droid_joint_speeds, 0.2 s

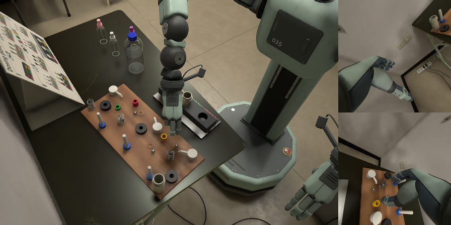R joints 124 33 50 106 29 -4 -59, 527 -86 129, 1 1 -100, 71 71 1, 49, tips 13 9 104, 20 70 106, 5 71 106, -9 33 55. L joints 151 55 43 119 60 1 -31, 486 281 216, 0 0 -100, -100 0 0, 81, tips 13 10 103, 18 -89 104, 3 -89 105, -11 -90 102. Torso joints 631. Base. Camera 845 209 827, -39 -40 -83, -73 69 1

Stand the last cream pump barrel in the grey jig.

[-0.30, -0.65, 0.05, -1.05, -0.08, -0.45, -0.03, 0.39, 0.000, 0.000, 0.000, 0.000, 0.000, 0.000, 0.000, 0.000, 0.000, 0.000, 0.000, 0.000, 0.00, 0.00, 0.00, 0.00, 0.00, 0.00, 0.00, 0.00, 0.000, 0.000, 0.000, 0.000, 0.000, 0.000, 0.000, 0.000, 0.000, 0.000, 0.000, 0.000, 0.000, 0.000, 0.000, 0.00]
